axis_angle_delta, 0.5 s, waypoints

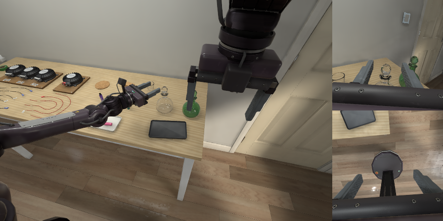R 375 -33 398, 0 0 -100, 0 -100 0, 110. L 673 217 196, 83 -56 -4, -56 -83 0, 60. Camera 134 21 614, 68 17 -71, 24 -97 0

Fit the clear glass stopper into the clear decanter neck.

done
